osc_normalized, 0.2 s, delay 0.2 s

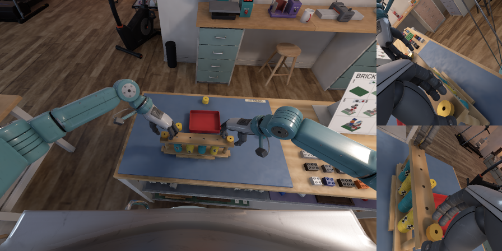R 392 -167 167, 0 0 -100, 69 73 0, 37, tips 16 21 124, 24 73 125, 7 73 125. L 414 94 166, 0 1 -100, 25 97 1, 37, tips 15 -20 124, 24 -73 125, 6 -73 126. Base. Head 0 56. Camera 100 0 693, 56 0 -83, 0 -100 0

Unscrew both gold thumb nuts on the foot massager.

[0.007, -0.004, -0.001, 0.007, -0.015, -0.688, 0.22, 0.000, 0.000, 0.000, 0.000, 0.000, 0.000, 0.000, 0.000, 0.000, -0.002, -0.006, -0.002, -0.011, 0.004, -0.681, 0.22, 0.000, 0.000, 0.000, 0.000, 0.000, 0.000, 0.000, 0.000, 0.000, 0.000, 0.000, 0.000, 0.000, 0.000]
